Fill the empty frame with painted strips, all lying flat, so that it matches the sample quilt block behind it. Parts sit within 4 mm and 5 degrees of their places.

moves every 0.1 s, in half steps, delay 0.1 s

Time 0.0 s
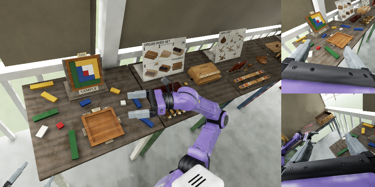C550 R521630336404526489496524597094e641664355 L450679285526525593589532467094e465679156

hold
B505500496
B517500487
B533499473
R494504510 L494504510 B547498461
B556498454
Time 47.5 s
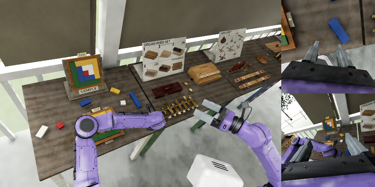C550 R596630345425526561566524571094e694664273 L562728368494594534599500516049e485667325

L522514551503426501500
L522516550503428501500
L521520548503430501500
L519522540503436501500
L514522531502446499500
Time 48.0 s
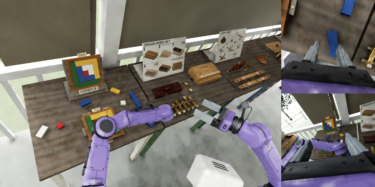C550 R596630345425526561566524571094e694664273 L566731379477594527577500563049e504669327

L510516519502464499500
hold
hold
hold
hold
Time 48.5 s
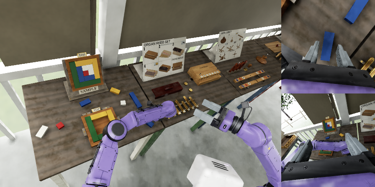C550 R596630345425526561566524571094e694664273 L568734383471593521559500581049e514673326

hold
L501512502
L499524503
L499538503498500501500
L498542501
L500536500
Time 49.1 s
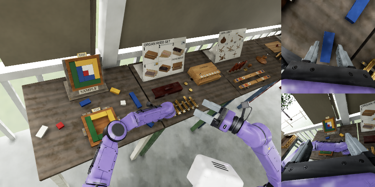C550 R596630345425526561566524571094e694664273 L568738384471593521559500581049e514674326

L500526500
L500516500
L500508500502500499460
L500502500500498500460
L500500500500498500467
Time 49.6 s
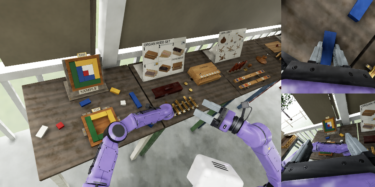C550 R596630345425526561566524571094e694664273 L568743384471593521559500581032e515678326

hold
L500498500
L500482500
L495462498500502500500
L471440493500506500500
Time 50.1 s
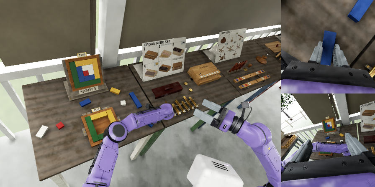C550 R596630346425526561566524571094e694664273 L568742384471593520558500581032e515677326

L442428485500512500500
L402436477500516500500
L373454469500520500500
L354474463498522501500
L349488462498524501500
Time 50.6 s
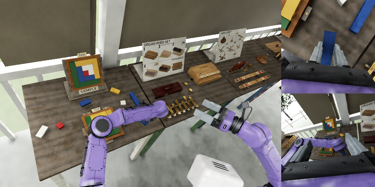C550 R596630345425526561566524571094e694664273 L552730380474593524566499575032e497668327

L348496460498524501500
L348500460498524501500
L348500460498524501500
L346502461498524501500
L349506462498524501500
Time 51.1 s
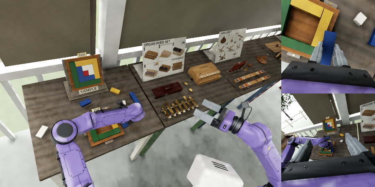C550 R596630346425526561566524571094e694664273 L522729372478593529578499563032e465666316

L353512462498524501500
L369520465499522503500
L388526471499518503500
L422532480499514503500
L453532488
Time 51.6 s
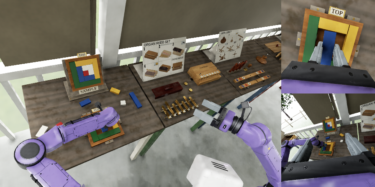C550 R596630345425526561566524571094e694664273 L495732365482593531587500550032e442669296

L479524495500506500500
hold
hold
L499502498
hold
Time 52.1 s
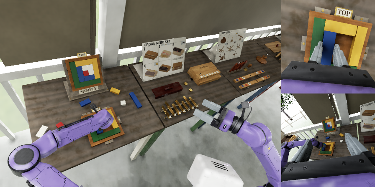C550 R596630346425526561566524571094e694664273 L490736364483593532588500547032e438671291

hold
L500500500495500498500
L498502501488500495500
L499502503487500493500
L501506502
L501506502
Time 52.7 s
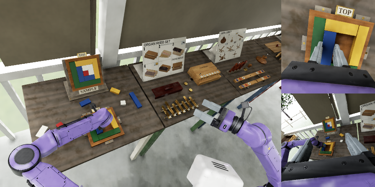C550 R596630345425526561566524571094e694664273 L490736364485595528588500547032e439671291

L499508503
L497510504503500501500
L498510501506500503500
L499510498510500506500
L498510496510500506500
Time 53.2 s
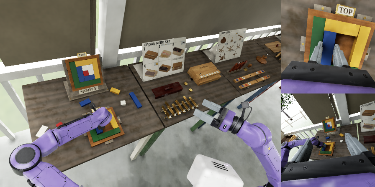C550 R596630345425526561566524571094e694664273 L490738364486595527588500547032e439671291

L498510496
L498508496
L499506498503500501510
L499504498500500500508
hold
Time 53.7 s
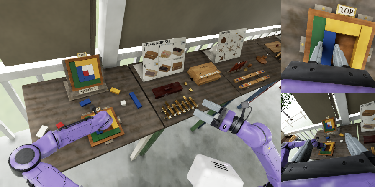C550 R596630346425526561566524571094e694664273 L490739364483593531588500547042e438672291

L500500500
hold
hold
hold
L499482503
L494466510500498500540
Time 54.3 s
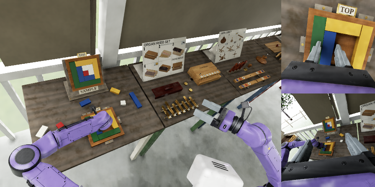C550 R596630345425526561566524571094e694664273 L490740364483594531588500547040e438672291

L476454540500492500540e506490508
L455456573500488500540e512494519
L434470607501484502510
L425482623501482502500
L418494631503482501500
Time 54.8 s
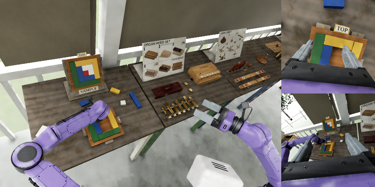C550 R596630345425526561566524571094e694664273 L482732376481594530585500552083e440671293

L419498630503482501500
L425504620503484501500
L437508603503486501500
L452514577503488501500
L468516551
